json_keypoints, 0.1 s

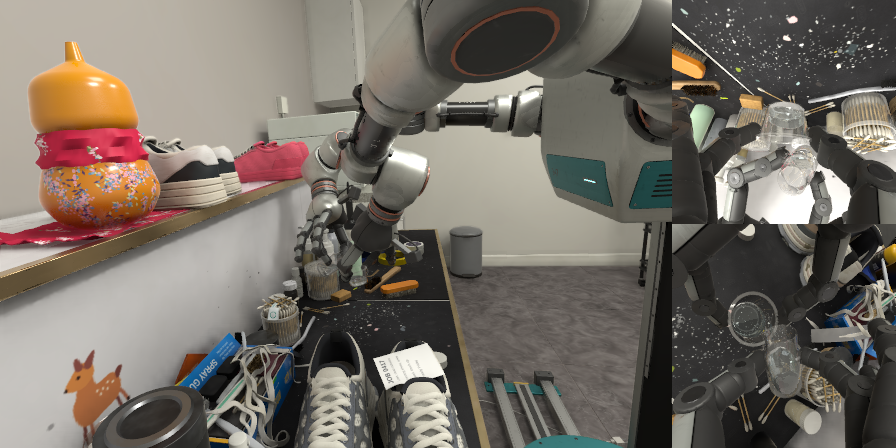R 592 92 143, -20 61 -77, 47 74 47, 24, tips 0 -22 144, 23 78 145, 0 19 146, -23 77 145. L 544 102 124, 42 -38 -83, 56 83 -10, 39, tips 0 29 145, 23 -89 140, 0 -27 146, -23 -93 137. Camera 428 777 373, 21 -95 -22, -98 -20 -8
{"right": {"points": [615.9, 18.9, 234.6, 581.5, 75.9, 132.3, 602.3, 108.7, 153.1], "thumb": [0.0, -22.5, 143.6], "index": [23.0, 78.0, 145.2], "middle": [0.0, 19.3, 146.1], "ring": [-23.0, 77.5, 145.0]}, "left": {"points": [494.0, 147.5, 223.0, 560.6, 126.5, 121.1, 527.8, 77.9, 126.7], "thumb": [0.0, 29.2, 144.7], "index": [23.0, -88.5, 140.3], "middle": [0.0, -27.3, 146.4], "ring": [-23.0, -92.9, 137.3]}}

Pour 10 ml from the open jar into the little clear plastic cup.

{"right": {"points": [606.1, 12.6, 230.4, 580.2, 80.8, 134.0, 597.7, 100.4, 147.7], "thumb": [0.0, 7.8, 128.2], "index": [23.0, 77.7, 145.3], "middle": [0.0, -26.1, 116.9]}, "left": {"points": [485.5, 148.9, 201.6, 549.1, 112.0, 104.3, 520.5, 78.9, 108.1], "thumb": [0.0, 23.9, 143.5], "index": [23.0, -93.2, 136.3], "middle": [0.0, -18.9, 144.3], "ring": [-23.0, -92.9, 137.5]}}
